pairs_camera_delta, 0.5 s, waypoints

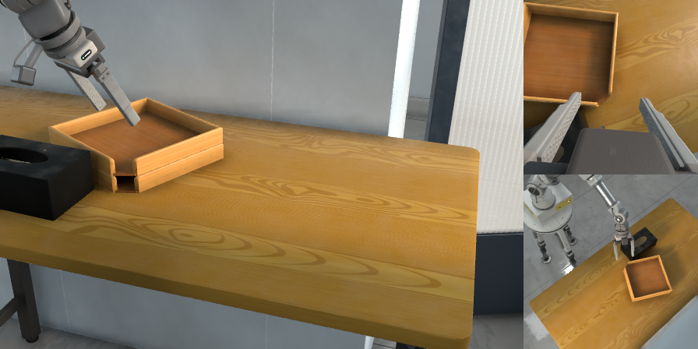R -232 -102 1030, 33 61 72, 72 32 -61, 80. Camera 537, 1 -89 -45

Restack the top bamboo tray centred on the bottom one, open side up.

position x=-15 y=+4 z=-15 rotation rx=+0.0 ry=+0.5 rz=+0.3
